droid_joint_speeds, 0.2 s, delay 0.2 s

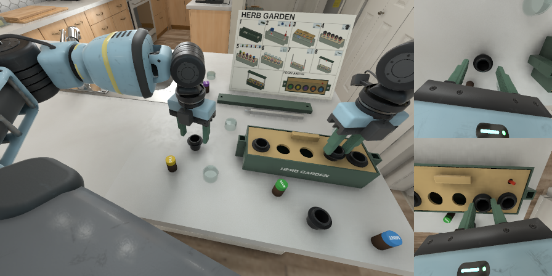R joints 126 27 -98 86 101 -87 28, 552 -131 1015, 1 2 -100, 49 -87 -1, 34. L joints 120 48 -95 109 93 -87 62, 479 223 971, 1 -1 -100, 2 -100 1, 62. Torso joints 432. Base. Head 26 47. Camera 172 35 1342, 61 30 -73, 43 -90 0

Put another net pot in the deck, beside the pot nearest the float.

[-0.03, 0.00, -0.01, 0.01, -0.03, 0.03, 0.00, 1.00, -0.02, 0.00, -0.01, 0.00, -0.02, 0.02, 0.00, 0.43, 0.000, 0.000, 0.000, 0.00, 0.00, 0.00]
